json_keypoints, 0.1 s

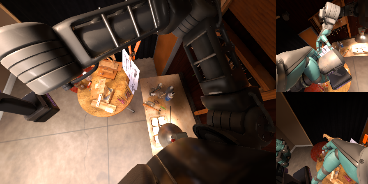R 507 78 586, 32 64 -70, 79 -59 -18, 96, tips 15 -12 123, 21 106 124, 4 106 125, -13 107 122. L 525 204 640, 1 0 -100, -5 100 0, 46, tips 15 -15 124, 21 -77 125, 4 -76 125, -13 -77 122. Base. Camera 202 -36 837, 27 -24 -93, -65 -76 0
{"right": {"points": [468.6, 0.6, 669.1, 461.1, 111.9, 596.1, 552.6, 43.7, 575.0], "thumb": [15.0, -12.0, 123.1], "index": [21.1, 105.7, 124.2], "middle": [4.0, 106.3, 125.3], "ring": [-12.5, 106.7, 121.6]}, "left": {"points": [524.7, 203.6, 760.0, 523.7, 237.1, 640.1, 527.1, 170.8, 639.9], "thumb": [15.5, -15.1, 124.5], "index": [20.5, -76.7, 125.3], "middle": [3.7, -76.4, 125.2], "ring": [-12.6, -76.9, 121.8]}, "base": [0.0, 0.0, 0.000]}

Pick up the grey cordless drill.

{"right": {"points": [450.4, -2.4, 636.4, 455.2, 115.4, 574.2, 545.8, 45.2, 556.5], "thumb": [14.9, -12.0, 123.1]}, "left": {"points": [524.9, 203.7, 764.9, 524.4, 229.6, 645.0, 527.0, 178.6, 644.9], "thumb": [16.5, -58.1, 109.5], "index": [20.2, -50.8, 118.8], "middle": [4.2, -62.9, 121.3], "ring": [-12.3, -71.1, 120.8]}, "base": [-0.1, 0.0, 0.000]}
